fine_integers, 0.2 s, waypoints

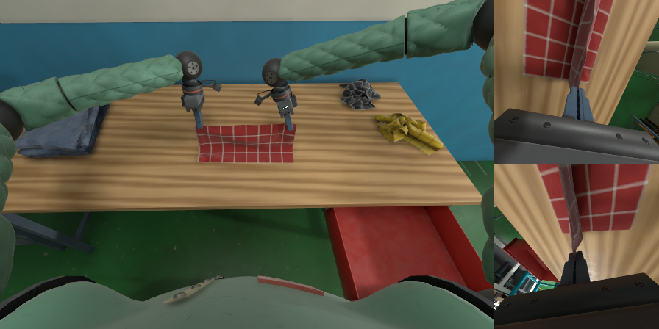R 716 -164 923, -28 -35 -89, 95 1 -31, 2. L 726 182 926, -30 -4 -95, -95 -1 30, 2. Base. Head 0 54. Camera 139 1 1494, 57 0 -82, 0 -100 0
71571,-16371,92274,20739,22063,-7144,181,72559,18192,92605,20526,-20256,-2806,175,0,0,0,-9,9486

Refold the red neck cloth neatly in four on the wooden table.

73543,-16298,90213,20675,22407,-7787,0,74746,18163,90510,20177,-19891,-3393,0,-3,0,-2,10,9479
